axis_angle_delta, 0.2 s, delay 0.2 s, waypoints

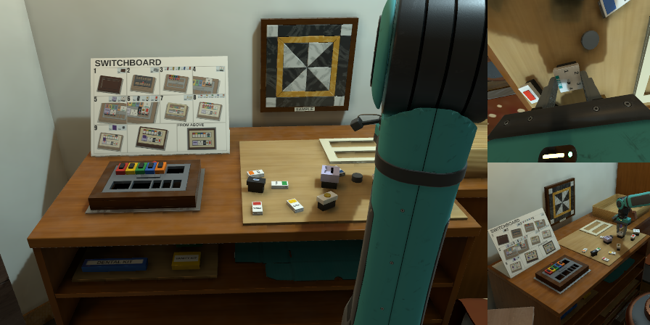R 535 -96 827, 0 0 -100, 99 14 0, 44. Camera -379 145 1318, 88 11 -46, 12 -99 -1

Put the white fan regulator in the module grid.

position: -0.1 11.0 6.2; rotation: 0.97 0.21 -0.10 0.1; gripper: 3.4
